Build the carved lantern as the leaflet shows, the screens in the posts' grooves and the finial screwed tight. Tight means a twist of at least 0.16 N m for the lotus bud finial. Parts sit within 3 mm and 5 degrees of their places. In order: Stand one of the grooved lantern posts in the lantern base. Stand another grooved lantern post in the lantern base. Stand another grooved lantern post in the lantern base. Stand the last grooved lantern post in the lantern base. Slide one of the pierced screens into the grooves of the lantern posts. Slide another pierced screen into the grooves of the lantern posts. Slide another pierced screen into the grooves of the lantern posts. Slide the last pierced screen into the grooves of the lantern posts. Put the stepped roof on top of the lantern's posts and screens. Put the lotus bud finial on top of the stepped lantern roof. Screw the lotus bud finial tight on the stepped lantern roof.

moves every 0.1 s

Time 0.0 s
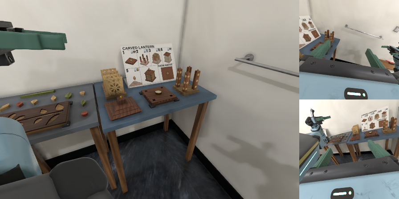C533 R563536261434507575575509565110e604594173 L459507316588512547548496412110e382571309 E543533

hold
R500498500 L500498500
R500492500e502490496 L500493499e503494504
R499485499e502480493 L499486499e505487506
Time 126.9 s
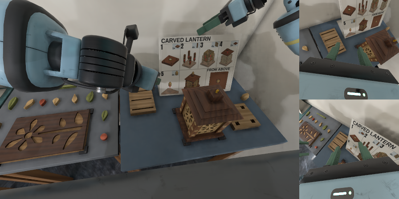C552 R545548367440570538554501584056e613555294 L500569327535570563588498453055e406515285 E493552

B503499513
hold
hold
hold
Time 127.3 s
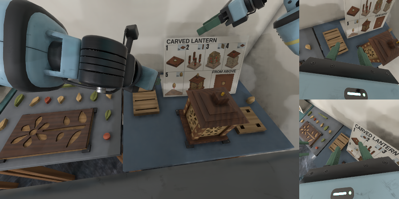C552 R545547367440570539554501584056e613556294 L500569327535570563588498453055e406515285 E493552

hold
R501501501
R505504499499501499500
R512508498497503498504
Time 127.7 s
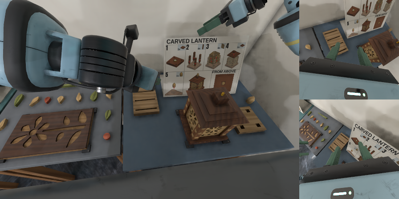C552 R546548366441571538555501584056e614556294 L500569327535570563588498453055e406515285 E493552

R521514497495506497500
R530521496494508496500
R538527495492510495500
R543531494490511494500
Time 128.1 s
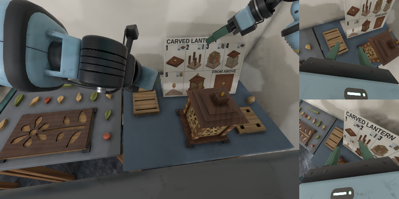C552 R558557365449577538564505577060e620557289 L500569327535570563588498453055e406515285 E493552

R545531493490511494500
R546532493490511493500
R546532493490512493500
R546532493490512493500
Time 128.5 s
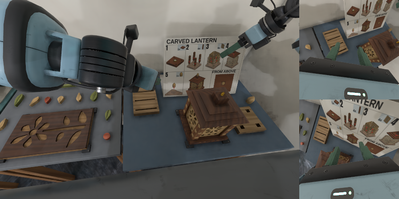C552 R578570362463587533577508563060e627557281 L500569327535570563588498453055e406515285 E493552

R546532492490512494500
R545531492490512494500
R545531493490512493500
R545531493490511493500
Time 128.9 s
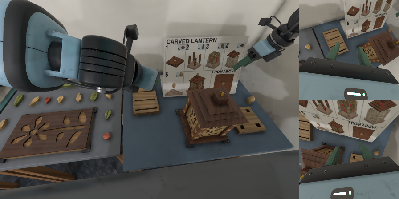C552 R598584359477594525588509547060e631557275 L500569327535570563588498453055e406515285 E493552

R545531492490511494500
R545531492490512494500
R545531492490512493500
R545530492490512493500
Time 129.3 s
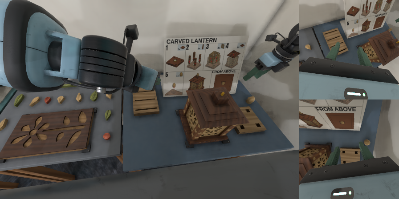C552 R617597356489598514595506530060e633558273 L500569327535570563588498453055e406515285 E493552

R542531492490511494500
R537531493492510494500
R529530494494507495500
R520529496496505497500
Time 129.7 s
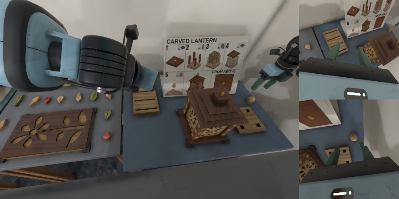C552 R633611353498600502599502515060e631560274 L500569327535570563588498453055e406515285 E493552

R511526498497503498500
R504522499
R500516500
R500510500
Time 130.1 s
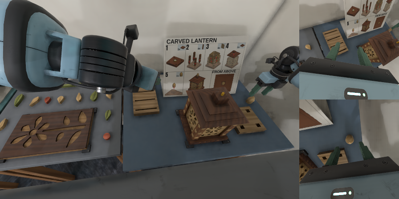C552 R636621352500600500599500513060e630563275 L500569327535570563588498453055e406515285 E493552

R500505500
hold
R500500500
hold
R500500500500500500491
